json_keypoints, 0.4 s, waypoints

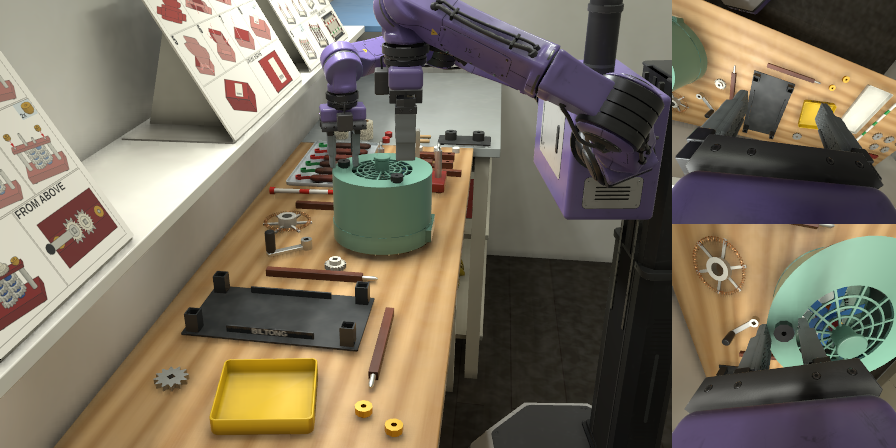R 565 -19 181, 0 0 -100, -98 -18 0, 39. L 443 385 352, 0 0 -100, 0 100 0, 94. Base. Camera 471 1472 704, 7 -91 -41, -100 -6 -3
{"right": {"points": [564.5, -19.1, 301.0, 594.1, -13.5, 181.1, 535.8, -24.0, 180.9]}, "left": {"points": [443.3, 384.7, 472.4, 443.3, 441.6, 352.4, 443.3, 327.6, 352.5]}, "base": [0.0, 0.0, 0.000]}

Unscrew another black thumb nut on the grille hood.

{"right": {"points": [563.6, -19.0, 300.9, 573.9, -21.8, 180.9, 554.5, -16.2, 180.8]}, "left": {"points": [443.2, 384.7, 472.4, 443.3, 441.7, 352.4, 443.2, 327.7, 352.4]}}
